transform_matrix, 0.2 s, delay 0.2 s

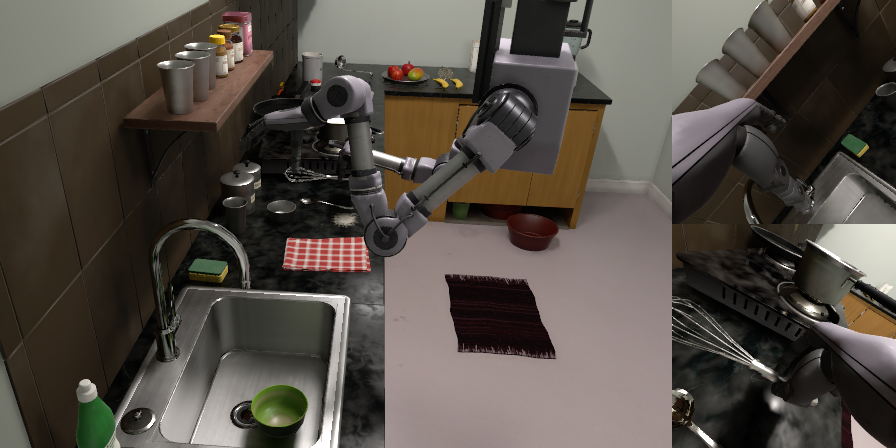R 560 -388 927, 19 6 -98, 30 -95 0, 11, tips 15 32 124, 21 58 125, 5 57 126, -12 41 57, -28 39 52. L 524 329 1281, 32 10 -94, -95 12 -30, 96, tips 15 12 123, 26 -105 124, 5 -106 125, -16 -106 122, -40 -102 103. Base. Camera 70 1453 1762, 23 -85 -47, -96 -27 2
right matrix: 0.936 0.298 0.186 0.560 0.293 -0.955 0.057 -0.388 0.195 0.001 -0.981 0.927; gripper: 0.011; thumb: 0.015 0.032 0.124; index: 0.021 0.058 0.125; middle: 0.005 0.057 0.126; ring: -0.012 0.041 0.057; little: -0.028 0.039 0.052
left matrix: -0.081 -0.945 0.317 0.524 -0.988 0.118 0.102 0.329 -0.134 -0.305 -0.943 1.281; gripper: 0.096; thumb: 0.015 0.012 0.123; index: 0.026 -0.105 0.124; middle: 0.005 -0.106 0.125; ring: -0.016 -0.106 0.122; little: -0.040 -0.102 0.103
base: 0.000 0.000 0.000

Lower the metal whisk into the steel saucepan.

right matrix: 0.922 0.383 0.065 0.560 0.382 -0.924 0.022 -0.413 0.069 0.005 -0.998 1.017; gripper: 0.000; thumb: 0.019 0.066 0.109; index: 0.020 0.041 0.118; middle: 0.005 0.039 0.116; ring: -0.012 0.042 0.056; little: -0.027 0.040 0.051
left matrix: -0.080 -0.945 0.317 0.524 -0.988 0.118 0.101 0.328 -0.133 -0.305 -0.943 1.281
